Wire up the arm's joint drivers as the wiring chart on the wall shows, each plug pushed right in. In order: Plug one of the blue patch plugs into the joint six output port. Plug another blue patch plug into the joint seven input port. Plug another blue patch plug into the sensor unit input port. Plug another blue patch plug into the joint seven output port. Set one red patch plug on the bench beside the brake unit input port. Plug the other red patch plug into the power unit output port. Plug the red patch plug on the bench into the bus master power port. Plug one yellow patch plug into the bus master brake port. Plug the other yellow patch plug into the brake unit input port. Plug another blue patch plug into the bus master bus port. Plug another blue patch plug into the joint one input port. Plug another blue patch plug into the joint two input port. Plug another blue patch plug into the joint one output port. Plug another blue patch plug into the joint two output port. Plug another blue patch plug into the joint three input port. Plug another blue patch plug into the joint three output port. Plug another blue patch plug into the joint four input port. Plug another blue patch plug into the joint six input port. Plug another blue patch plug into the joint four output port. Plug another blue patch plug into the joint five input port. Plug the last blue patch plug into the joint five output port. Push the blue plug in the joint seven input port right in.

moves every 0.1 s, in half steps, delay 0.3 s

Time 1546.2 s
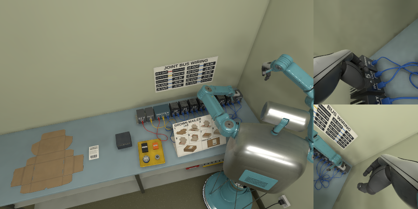C551 R663720476517599500498500600014t515526624i515567626m507543574e705708412 L656840533497599515412505452014t515474624i516432626m507456574e576765487

R498502496501498498500 L467448484492466494500e469478478
R498500499501500498500 L480466491493478495500
L491484496
hold
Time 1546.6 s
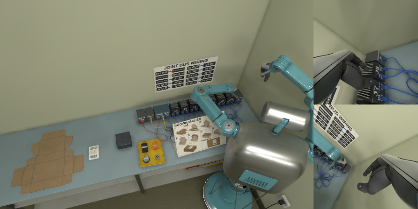C551 R661721475519598500498500600014t515526624i515567626m507543574e704708412 L646822527500600507437505422014t515474624i516432626m507456574e563760480

L500500500
hold
B499501501
B494505503
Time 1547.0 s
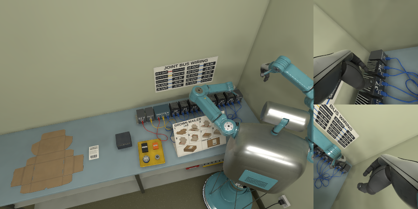C551 R661721475519598501498500600014t515526624i515567626m507543574e704708412 L643817526502600504445504416014t515474624i516432626m507456574e561758478

B485513508
B475523514
B466531518
B460536521
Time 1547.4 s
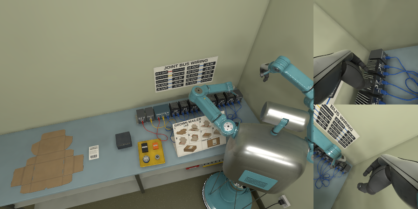C551 R659721474519598500497500600014t515526624i515567626m507543574e702708411 L641818525501600504446504416014t515474624i516432626m507456574e559758477

B456538523
R501500498 B456538524
B459536522
L500500500500498500500 B464532519
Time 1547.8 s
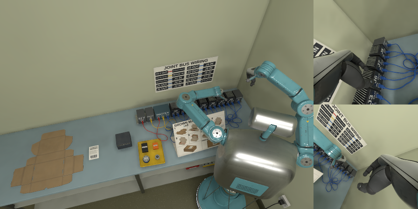C551 R634721465519598502491500600014t515526624i515567626m507543574e684708406 L612817515501600504451504413014t515474624i516432626m507456574e538758464

B472525515
B482517511
B492507505
hold
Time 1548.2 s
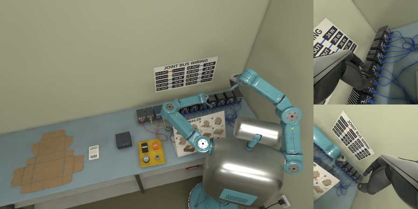C551 R607721452520598503485500599014t515526624i515567626m507543574e660708396 L582817501502600504457505410014t515474624i516432626m507456574e510758444

hold
hold
hold
hold
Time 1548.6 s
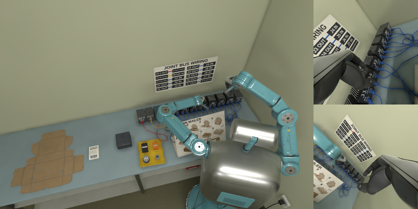C551 R603721450519598503483500599014t515526624i515567626m506543574e653708394 L577817498501600504459504409014t515474624i516432626m507456574e503758439

hold
hold
hold
hold
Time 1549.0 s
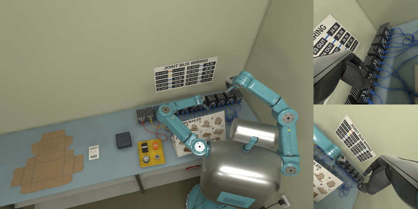C551 R603721450519598503483500599014t515526624i515567626m507543574e654708394 L577817498501600504459504409014t515474624i516432626m507456574e503758439

L500494493496496502500
R502502501499500502500 L500486486492488504500
R504504501499500504500 L500472473487480505500
R504506501500500507500 L498464464479472505500
